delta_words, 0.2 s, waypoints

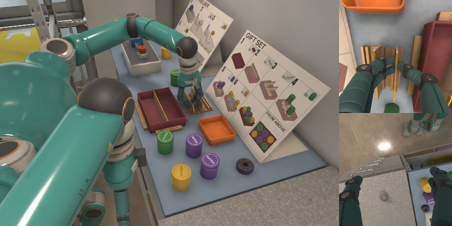R -84 445 265, 0 100 0, -14 0 99, 126, tips 0 -75 146, 12 74 147, -12 74 147. L 85 610 782, 12 99 3, -95 12 -29, 1, tips 0 11 146, 12 -7 147, -12 -7 147. Base. Camera 1517, 0 65 76, 100 0 0

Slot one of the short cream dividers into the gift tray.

R right 0 L up 5 close 1t500494497i500504498m500504498 B500500500
